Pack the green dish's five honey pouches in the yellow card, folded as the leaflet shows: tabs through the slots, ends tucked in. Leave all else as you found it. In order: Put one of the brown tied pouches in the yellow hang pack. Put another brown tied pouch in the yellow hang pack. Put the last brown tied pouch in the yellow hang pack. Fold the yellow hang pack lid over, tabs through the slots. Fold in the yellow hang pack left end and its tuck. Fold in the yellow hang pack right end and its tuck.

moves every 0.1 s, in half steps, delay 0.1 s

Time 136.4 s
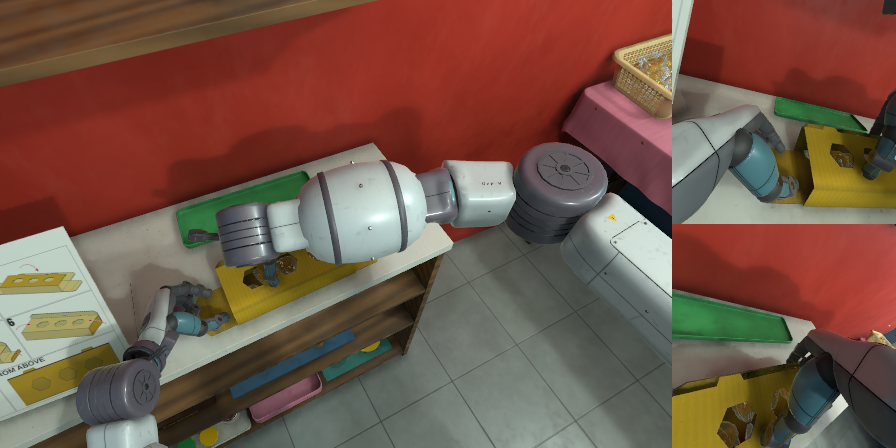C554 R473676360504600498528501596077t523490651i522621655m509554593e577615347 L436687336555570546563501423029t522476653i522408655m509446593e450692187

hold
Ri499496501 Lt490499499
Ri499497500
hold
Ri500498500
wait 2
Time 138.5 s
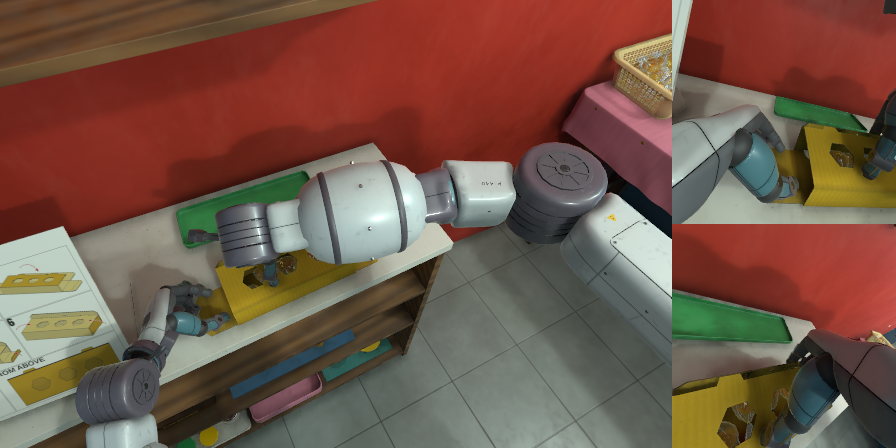C554 R473676360504600498528500596077t523490651i522621655m509554593e576615347 L436687336555570545563500422029t523476653i522408654m509446593e450692187

Ri499497500
hold
R493516500505498496500i499498500
R492516497507492498500
R492516494508488499500 Li498501499
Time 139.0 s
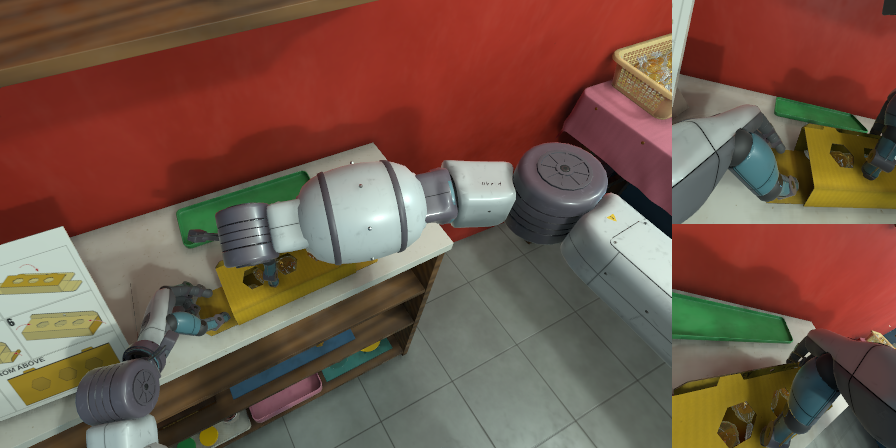C554 R472676360504600499527500596077t523490651i522621655m509554593e577615347 L436687336555570546563501423028t523476654i522409655m509446593e450692187

R492516494507488498500i500497501
R492516497505490496500i500496501
R493516500505496496500i500495501 Lt490500499
hold
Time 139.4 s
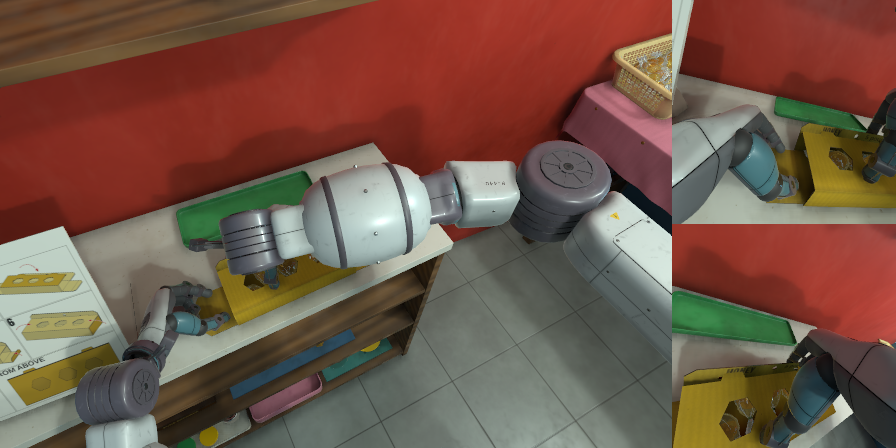C554 R472676359504600500519499598076t525491651i521622655m509554593e578615347 L436687336555570545563500422028t523476654i522408655m509446593e450692187

hold
Lt490500499
hold
Ri501496501 Li498501500
Lt490500499
hold
Ri500496501
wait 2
Li498500500
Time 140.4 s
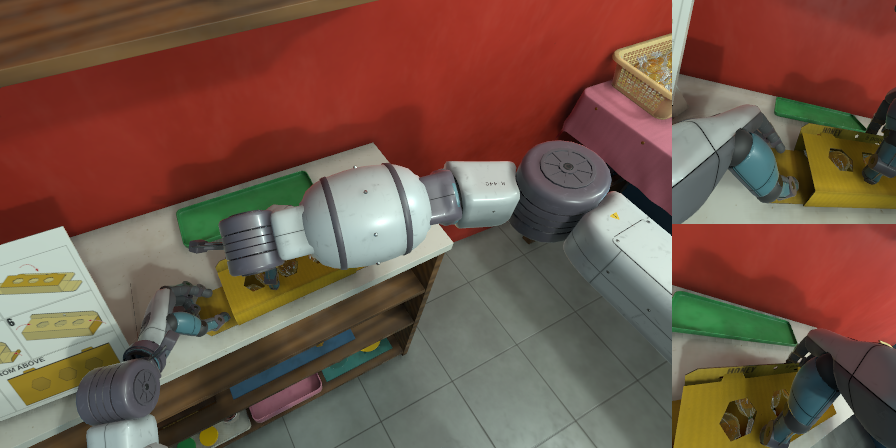C554 R472676359504600501519499598075t524491651i522619655m509554593e578615347 L436687336555570546563501423029t523476653i522408655m509446593e450692187

hold
hold
hold
hold
Ri499497500
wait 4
Ri500497501
Li498499499
Ri500496501
Lt490501499
Li498500500
R497516500505504496500
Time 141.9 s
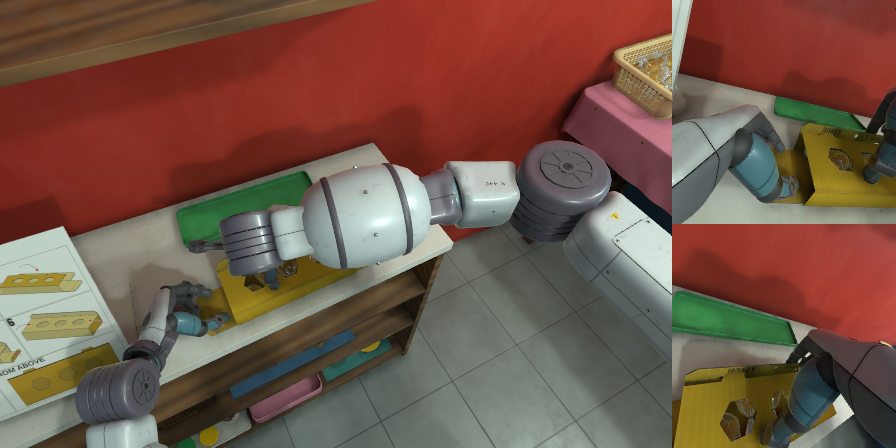C554 R472676359504600501519499598075t524491651i522619655m509554593e578615347 L436687336555570545563500422029t523476653i522407654m509446593e450692187

R500516500505506496500 Li498501501
R500516500505508496500 L500536503i498500501
R500518500507508498500
R500518500508508496500 Lt490500500
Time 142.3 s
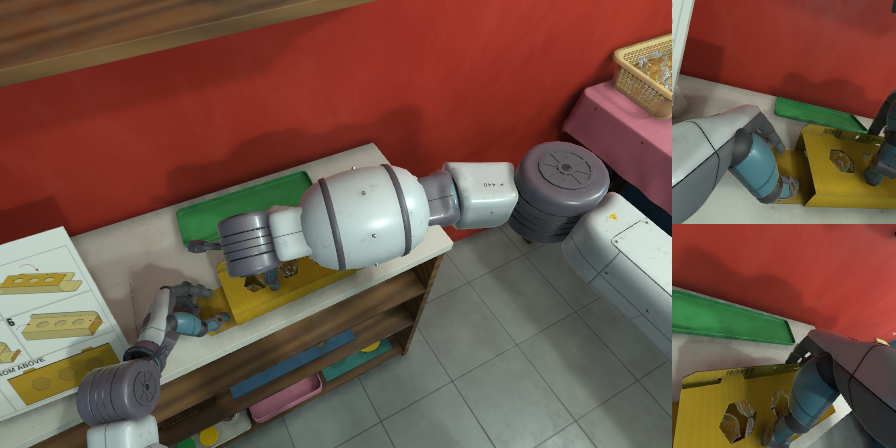C554 R472676358504600501522498597076t523490651i523618656m509554593e577615347 L436687336555570546564501423029t523477653i522408655m509446593e450692187

R502518501506510495500i499498500e486496492
R500518503505512496500e486492492 Lt490500500
R502518504505512496500i498499500e486486492
R503518502506514495500i497499500e483484490
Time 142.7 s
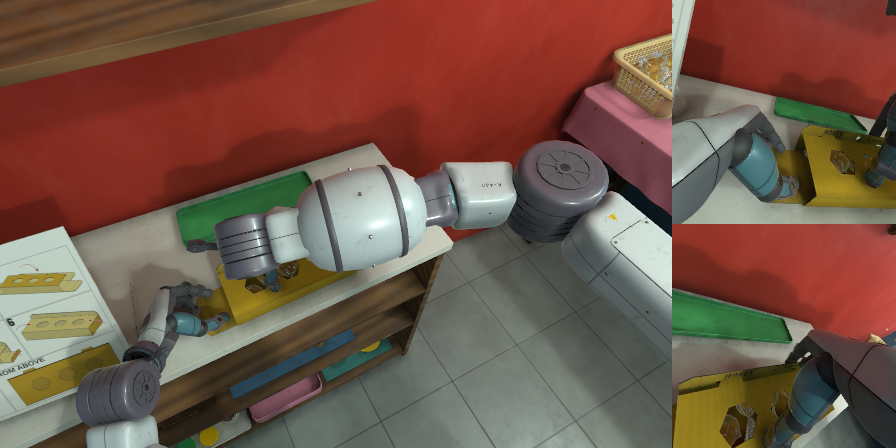C554 R473676358505600502527497596076t520489651i524618656m509554593e576614346 L436687336555570546563501423029t523476653i522408655m509446593e451692187

R503518502506514495500i496498500e483484490
R503518502505514496500e484486491
R504518505505512496500i496498500e486488492
Ri495498500e488496493
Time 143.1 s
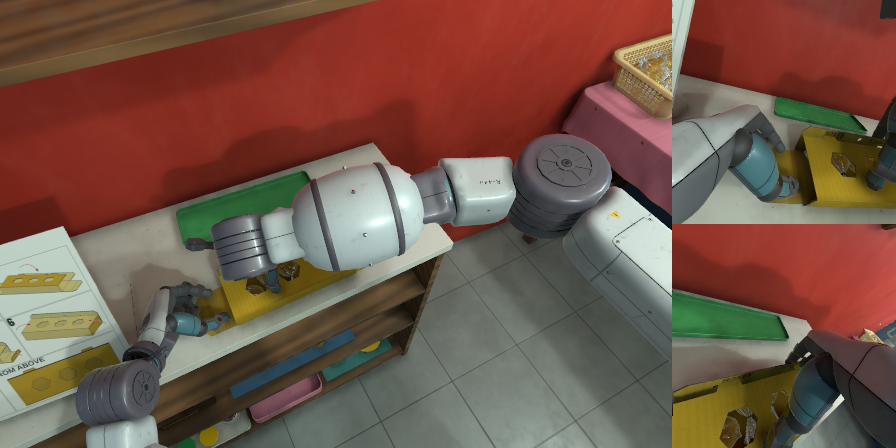C554 R474676357505600501532497595078t519488650i524619656m509554593e574609345 L436687336555570546563501423029t523476653i522408655m509446593e451692187

R501518506505508496500
hold
Li497499499
Lt490501499
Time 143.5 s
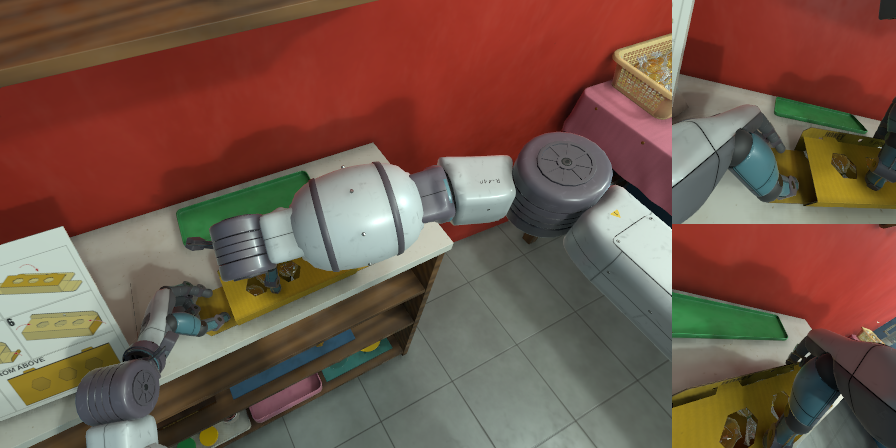C554 R474676357506600501533497594078t519488650i522619656m509554593e574609345 L436687336555570546563501423029t523476653i522408655m509446593e450692187

Ri496499499 Li497499499
hold
Ri496500499
hold
Ri497499500 Li497499500
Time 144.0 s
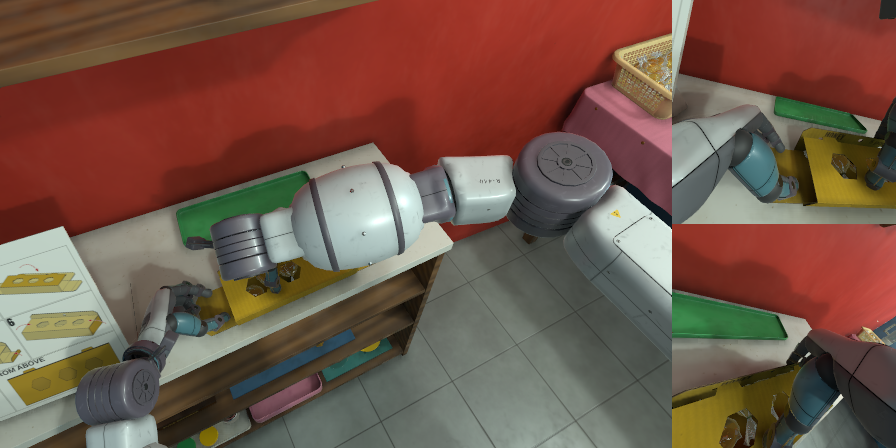C554 R474676357505600501533497594079t519488650i521620655m509554593e574609345 L436687336555570546563501422029t523476653i522408654m509446593e450692187

Ri498498500
Li497499501
Ri498497500
Ri498497501
Ri499496501
Lt489501500
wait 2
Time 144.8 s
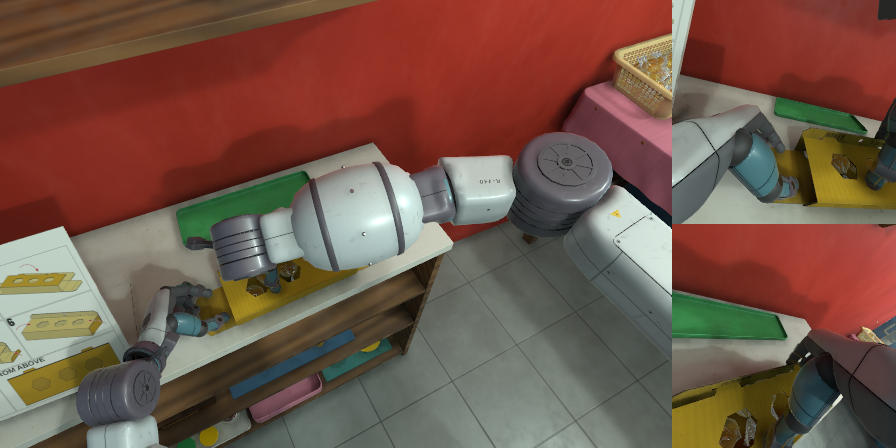C554 R474676357506600502533497594078t520488650i522619655m509554593e574609345 L436687336555570546563501423028t523476654i522408655m509446593e451692187

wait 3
Li497498499
Lt489502499
hold
hold
R498518503508504496500
R498516503510502497500 Lt489503499
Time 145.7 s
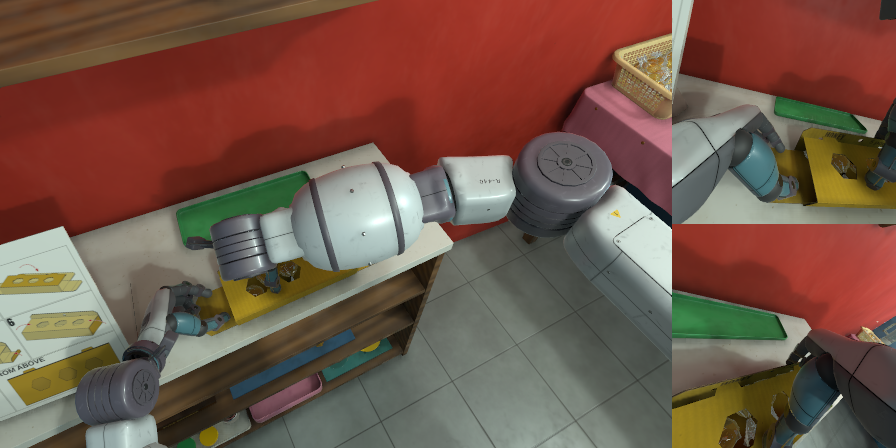C554 R474676357506600502533496594078t520488650i522619655m509554593e574609345 L436687336555570546563501422029t523476653i522408654m509446593e450692187

R496518505511502496500
R496516505511502496500
R496518505509504494500i499498500
R496518505509506494500 Li497499501
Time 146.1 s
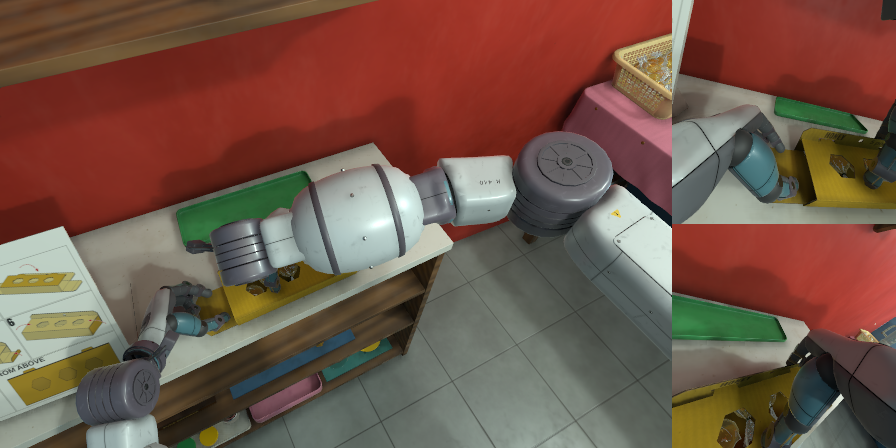C554 R474676357505600505533494594077t522489651i521618655m509554593e574608345 L436687336555570546563501423029t523476653i522408654m509446593e450692187

R496520505
R496520505508506496500i500499500
R498520506508508496500 Li497498500
R498520506506508495500
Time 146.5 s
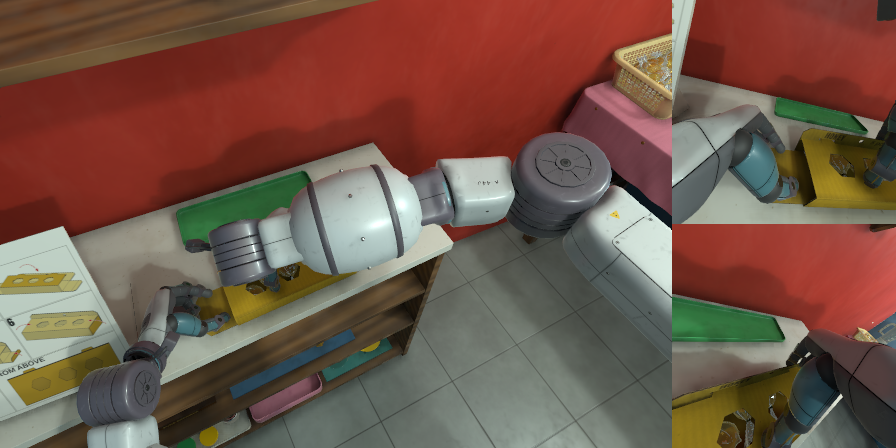C554 R474676358506600505535493593077t521489651i522618655m509554593e573609345 L436687336555570546564501423029t523477653i522409655m509446593e451692187

Lt489502500
Li497497500
Ri499499500
Lt489502499
hold
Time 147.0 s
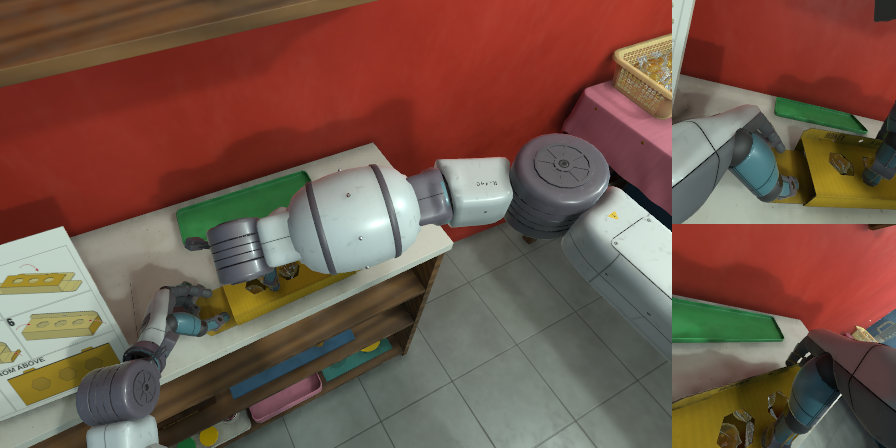C554 R474676358506600505537493593076t521489651i523617655m509554593e573609345 L436687336555570546563501423029t523476653i522408655m509446593e450692187

Ri498498501
hold
Ri498498500
hold
Ri498500500
Ri498500500
Ri499500500
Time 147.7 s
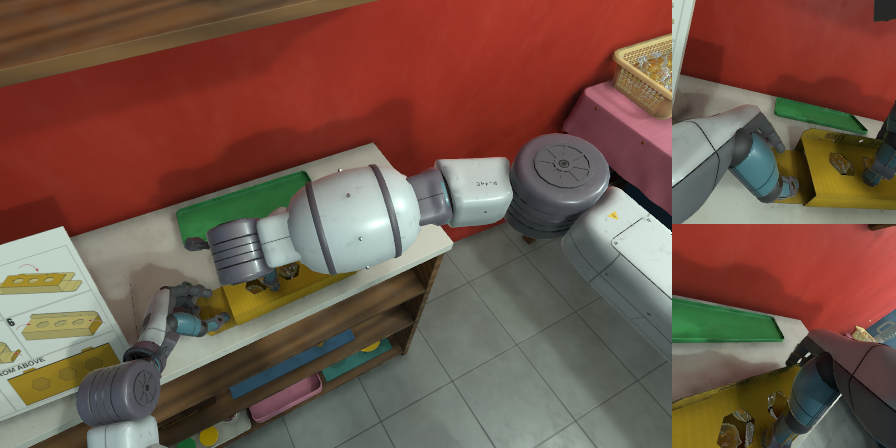C554 R474676358506600505537493593077t521489651i522618656m509554593e573609344 L436687336555570546564501423029t523476653i522408655m509446593e451692187

Ri499501499
Ri499502499
hold
Ri499502499 Li497497499
Ri499501500
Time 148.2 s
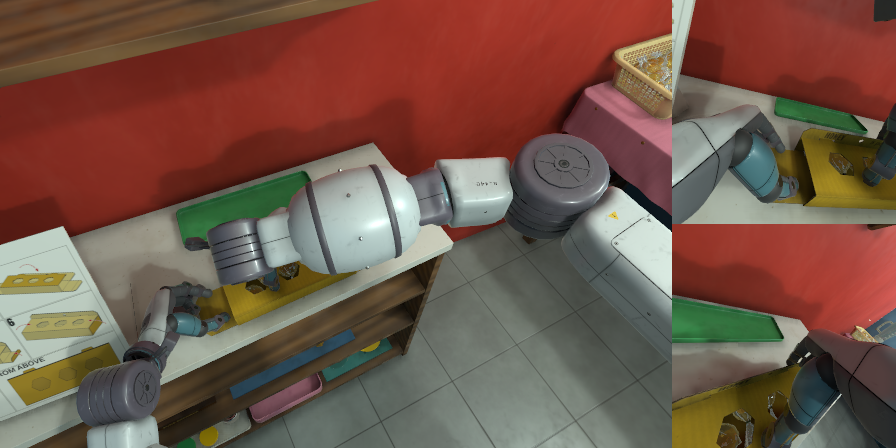C554 R474676358506600505537493593078t522489651i522621655m509554593e573609344 L436687336555570546564501423029t523476653i522408655m509446593e451692187

Ri499500500 Lt489502500
hold
Ri500498500
hold
hold
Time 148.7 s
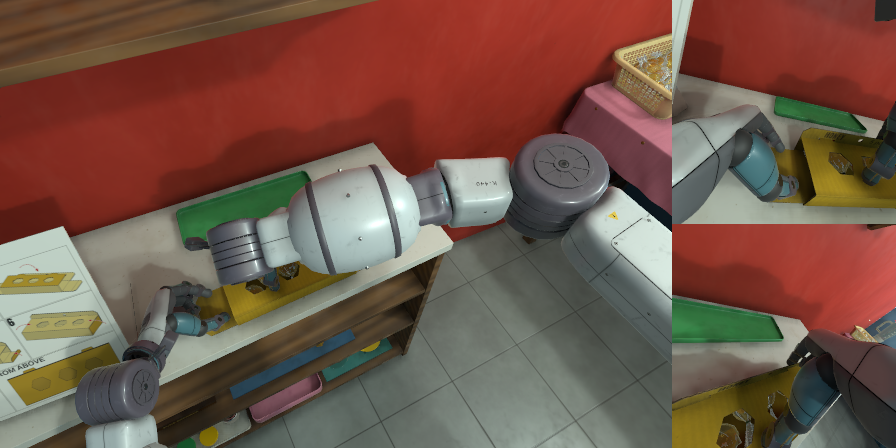C554 R474676358506600505537493593078t522489651i521621654m509554593e573609344 L436687336556570545563500422029t523475653i522407654m509446593e450692187

hold
Ri501497501 Li498498501
R494518508 L502530504
R493512512i501496501 L502510504t488504499i497498501
R491500516t505502501 L500492503t489504499
R495472514i500506499e490460490 L496474499i498499500
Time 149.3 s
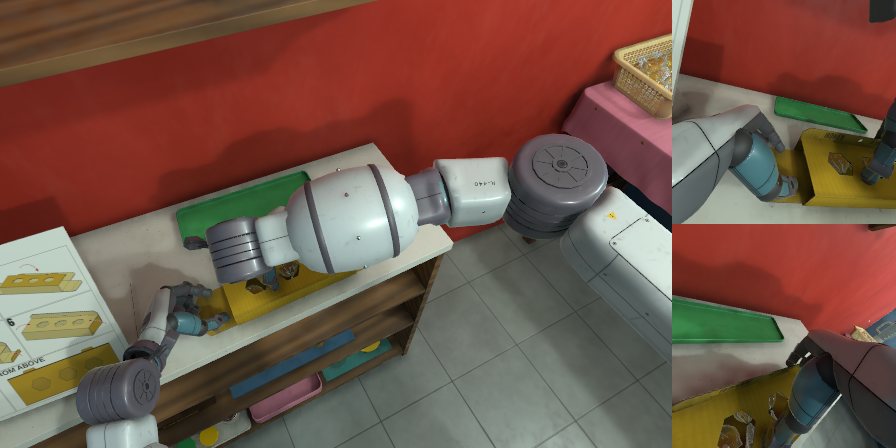C554 R474676359507600505537493593077t521489651i522618655m509554593e573609344 L436687336555570545564500423030t520476653i521406655m509446593e450692187

R497444508i499511498e491428486 L494460491t500500501i500504499
R499422502t498498501i499510498e492430487 L497448478t507493500i501509499m500500499
R500434497t496496501e499456492 L503444467t508498500i501502499m499500500
R500466500 L506440459t504498500i500501500m500500501
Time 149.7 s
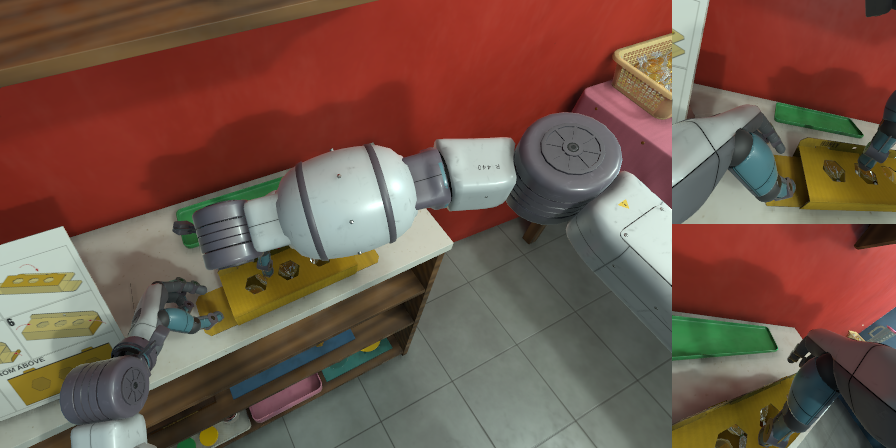C554 R473663360508599508538490592083t523488652i522628653m509554593e572596342 L436677332555571545564500423025t519474653i522411654m509446592e447688185

Rt498499500 L507446460t502500500i500499500m500500501
Rt499500500i500502499 L507470475
L503490492
Ri500503499
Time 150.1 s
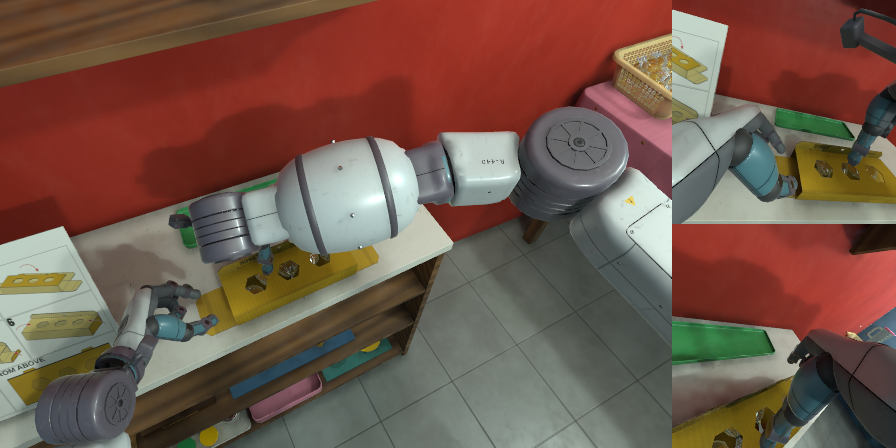C554 R473662360508599508538490592083t522487652i522625654m509554593e572596342 L437669327554571545564500423026t521474653i522410655m509446593e445685181

hold
L500502500
R500500500
R501498498
R502498497
